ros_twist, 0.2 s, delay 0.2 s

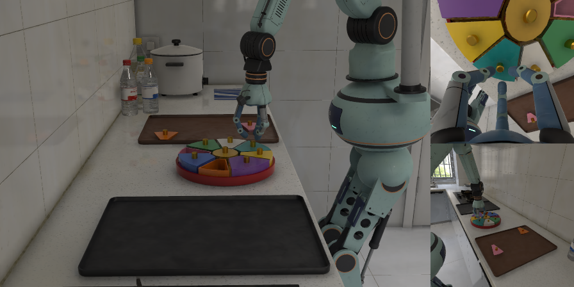R 387 263 85, 4 -1 -100, 52 -86 3, 27, tips 0 -22 146, 18 10 147, -18 10 146. Base. Camera 495 1697 514, 0 -95 -30, -100 0 -1

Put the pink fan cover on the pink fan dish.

twist: {linear: {x: -0.010, y: -0.253, z: 0.000}, angular: {x: 0.01, y: 0.03, z: -0.04}}
gripper: {position: 0.031}
thumb: {thumb_x: 0.000, thumb_y: -0.002, thumb_z: 0.005}
index: {index_x: 0.000, index_y: 0.000, index_z: 0.000}
middle: {middle_x: 0.000, middle_y: 0.000, middle_z: 0.000}
cmd_vel: {linear: {x: 0.000, y: 0.000}, angular: {z: 0.00}}
